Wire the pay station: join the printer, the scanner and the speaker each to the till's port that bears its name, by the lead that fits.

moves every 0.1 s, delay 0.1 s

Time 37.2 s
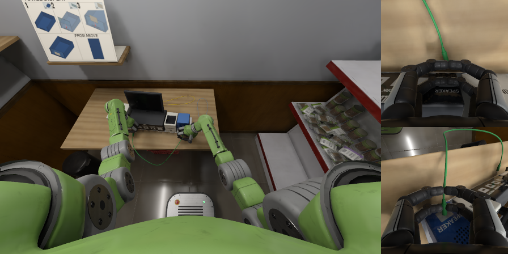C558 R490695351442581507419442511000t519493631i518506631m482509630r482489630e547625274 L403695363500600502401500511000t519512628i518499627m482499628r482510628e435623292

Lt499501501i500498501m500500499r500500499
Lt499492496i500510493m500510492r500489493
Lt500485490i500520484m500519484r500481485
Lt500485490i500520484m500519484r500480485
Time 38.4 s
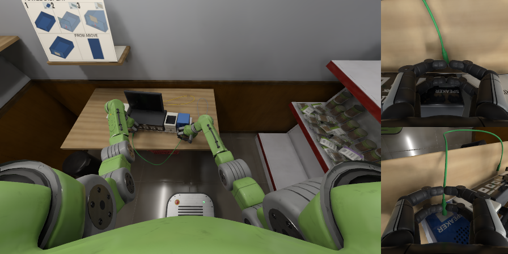C558 R490695351442581507419442511000t519493631i518506631m482509630r482489630e547625274 L403695360500600502400500509011t518518630i518490630m482489630r482516629e435624289

L500498481499489500500t500505501i500485501m500485501
L501499484499486500500i500491500m500491500r500504501
L501499488499486500500m500497500
L502499491499488500500t500499500r500499500
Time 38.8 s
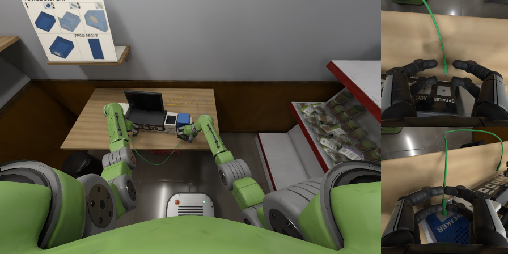C558 R490695351442581507419442511000t519493631i518506631m482509630r482489630e547625274 L403694355500600501401500490027t518522631i518479630m482478630r482522631e436626285

L502499493499490500500i500501500m500501500
L501499495499494500500
Lm500501500r500499500
Lm500501500
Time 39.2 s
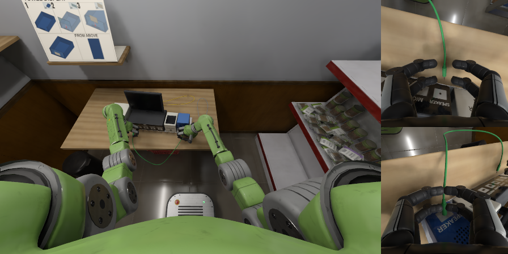C558 R490695351442581507419442511000t519493631i518506631m482509630r482489630e547625274 L403694353500600499402500482024t518520630i518480630m482480630r482520630e437627284

hold
Lt500499500m500501500r500499500
hold
hold
L501498498
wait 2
L501507499i500501500m500501500r500499500
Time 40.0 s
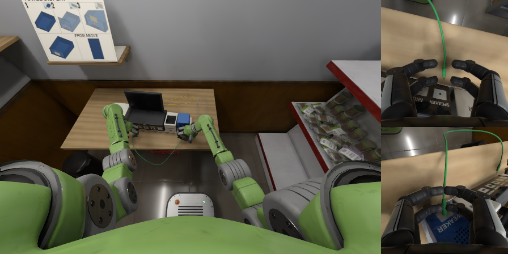C558 R490695351442581507419442511000t519493631i518506631m482509630r482489630e547625274 L403694353500600500402500483024t518520630i518480630m482480630r482520630e437627284

L500515500500499500500t500499499i500502499m500502499r500498499
L500519500t500496498i500507497m500507497r500493497
L500517500t500499499i500502499m500502499r500498499
L501514499t500496499i500506498m500507498r500493498
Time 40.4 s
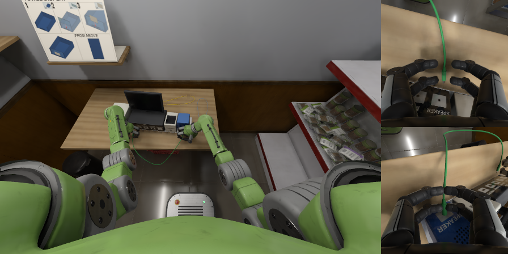C558 R490695351442581507419442511000t519493631i518506631m482509630r482489630e547625274 L403701353500600499402500482017t518517629i518484628m482484629r482515629e436627285

L501509498t500501501i500497502m500497502r500503502
L501504498
hold
L501499499
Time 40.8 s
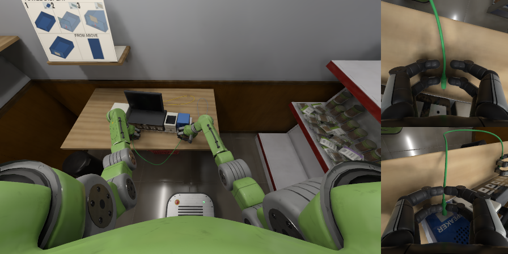C558 R490695351442581507419442511000t519493631i518506631m482509630r482489630e547625274 L403704353500600499402500482019t518518630i518482630m482483630r482517630e436628285

Lt500501501m500498501r500502501
Lr500502501
Rr500525482 Lt500497501i500502501m500501501r500498501
Rt499511491i500482485m500483488r500518488 Lt500495501i500504501m500504501r500496501
Rt499498497i500499495m500498497r500504497 Lt500495500i500505500r500495500
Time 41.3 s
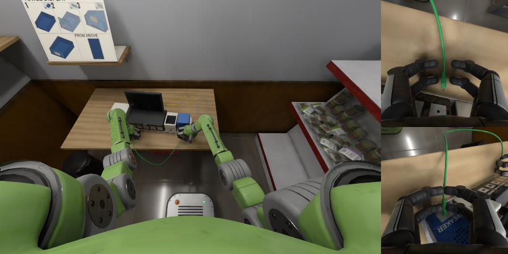C558 R490695351442581507419442511000t519493631i518506631m482509630r482489630e547625274 L403704353500600500402500482019t518517631i518482631m482482630r482517631e436628285

Rt500489500i500512499m500509500r500493500 Lt500496500i500505500m500505500r500495500
Rt500488501i500514500m500511501r500492501 Lt500497500i500505500m500505500r500495500
Rt500488502i500515501m500511501r500491501 Lt500497500i500505500m500505500r500495500
Rt500495501i500507501m500506501r500495501 Lt500497500i500505500m500501500r500498500
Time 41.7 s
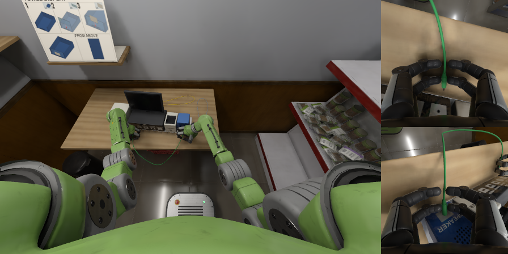C558 R490695351442581507419442511021t518481631i518518630m482518630r482482630e547625274 L403704354500600500402500482007t518511631i518489631m482488631r482512631e436628285

Rt500499500i500501500m500501500r500498500 Lt500496500i500505500r500500499
Rm500499500r500501500 Lt500496500i500505500m500499500
Rt500501500r500501500 Lt500496500i500505500
Rt500501500 Lt500496500i500506500
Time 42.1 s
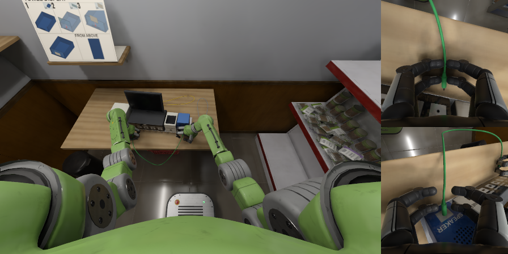C558 R490695352442581508419442511023t518480631i518519630m482519630r482480630e547625275 L403704354500600500402500482001t518509631i518492631m482487631r482512631e436628285

Lt500497498i500505497m500505498r500496498
Lt500490493i500515490m500516491r500485492
Lt500484487i500524480m500524483r500477484
R501497499 L501500499t500482486i500526479m500525481r500475482
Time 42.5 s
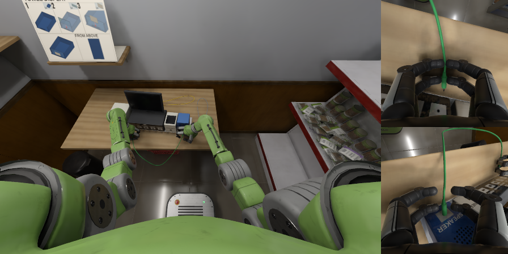C558 R490695352442581508419442511022t518481631i518519630m482519630r482481630e547625275 L403704354500600499402500482000t518508631i518493630m482489630r482511630e436628285

R506486496 L501493497i500523481
R512474491500501499500 L500487494501502500500t500485489i500522483m500524483r500477484
R516463485499506496500 L497482490502509501500
R520459482498513491500 L495481488503516501500
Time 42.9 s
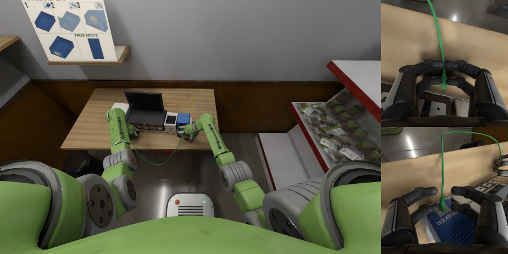C558 R494686348445583509418444514022t518481631i518519630m482519630r482481630e549623268 L402700351499600501401500487000t518506629i518496629m482489629r482510629e437629282

R527466487495522485500 L494483489504520500500
R535478495492529481500 L494488493503519499500
R539486502489532479500 L497495502502512500500
R541490506487533480500 L499498509
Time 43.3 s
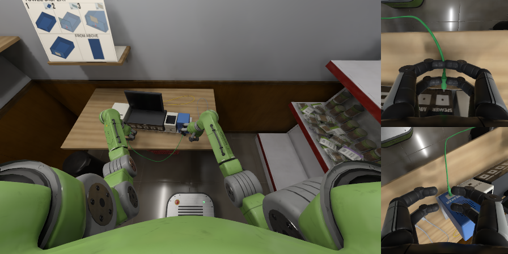C557 R507676347471594516419467548022t518481631i518519630m482519630r482481630e549617264 L400695350500600505401500511000t518506629i518496629m482489629r482510629e437630280

R540491508485534482500 L501500507
R538492508485536486500
R534492509487538490500 L502499498500500500500
R529494511491539494500
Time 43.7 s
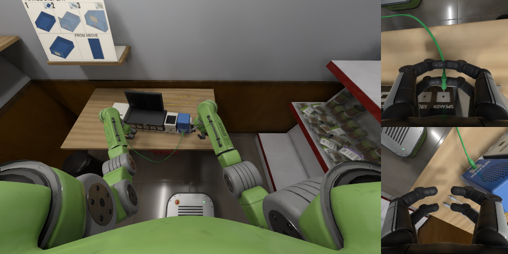C558 R521673349495600506444492583022t518481631i518519630m482519630r482481630e547609272 L400696351500600505401499511000t518506629i518496629m482489629r482510628e437629279

R524496513495540497500
R520499515498540499500e502494520 Le499498501
R516499515499537500500e502495517
R513499513500532500500e502496514
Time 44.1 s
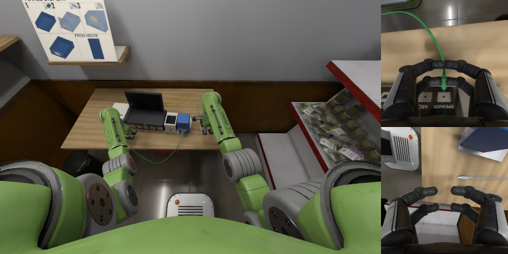C558 R531673356500600499503501600022t518481631i518519630m482519630r482481630e548606281 L400696351500600505401499511000t518506629i518496629m482489629r482510628e437629280

R510499510501526500500
R508500507501519500500
R505499503500510500500
R502499500500504500500
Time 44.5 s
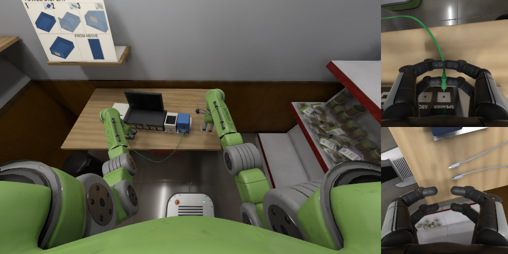C558 R534673359500600500530500595022t518481631i518519630m482519630r482481630e548605283 L400696351500600505401499511000t518506629i518496629m482489629r482510628e437629279

hold
hold
R501500499
hold
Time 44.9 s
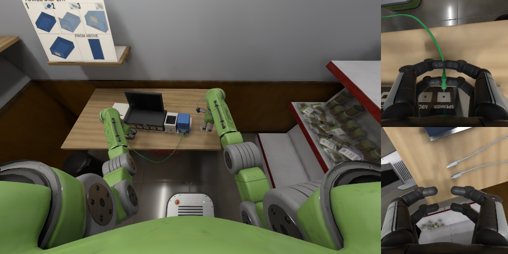C558 R534673360500600500532500595022t518481631i518519630m482519630r482481630e548605283 L400696351500600505401499511000t518505629i518496629m482489629r482510628e437629280

Li500523482
hold
hold
hold
